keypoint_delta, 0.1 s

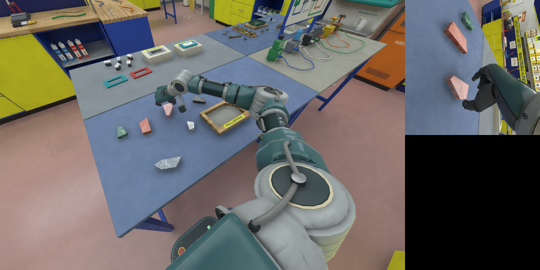R -190 491 563, -7 85 52, -99 1 -14, 38, tips 15 10 125, 15 83 126, 6 44 75, -10 40 66, -21 39 60. Base. Camera 547, 0 81 59, 100 0 0

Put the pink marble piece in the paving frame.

R500503500t500500500i500500500m500500500r500500500l500500500 B500500500
